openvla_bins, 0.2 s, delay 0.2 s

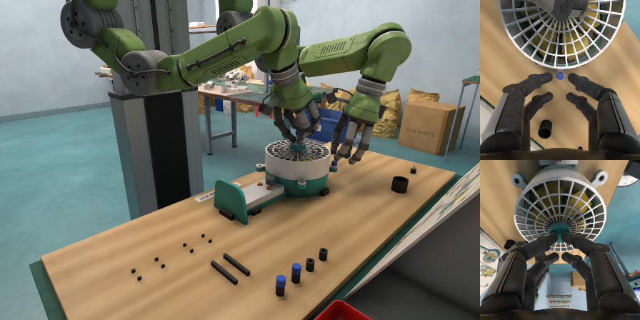R 145 -62 724, 33 73 59, -67 -26 69, 4, tips 18 -10 146, 18 10 146, -18 10 146, -18 -10 146. L 251 -15 732, -24 90 37, 5 -37 93, 23, tips 18 19 147, 18 -20 146, -18 -19 147, -18 19 147. Base. Camera 351, -2 -93 -37

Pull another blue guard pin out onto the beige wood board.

128 128 128 128 128 128 8 128 128 128 128 128 128 128 128 128 128 128 128 128 129 128 128 128 128 45 128 128 128 128 128 128 128 128 128 128 128 128 128 128 128
